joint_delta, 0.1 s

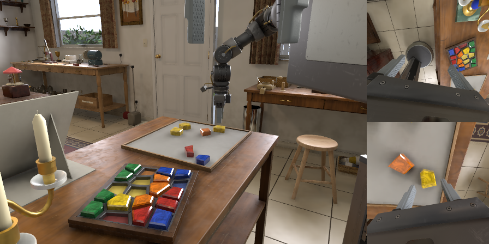R joints 82 113 -118 102 -55 -4 -77, 131 -679 73, 0 -1 -100, -42 -91 1, 64. L joints 147 19 -124 125 -49 37 -137, 401 148 418, 0 0 -100, 49 -87 0, 110. Torso joints 786. Base. Camera 506 419 406, -17 -94 -29, -98 18 0

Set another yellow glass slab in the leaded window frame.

R504495478491521504495494 L500499500499500500500500 B500500500
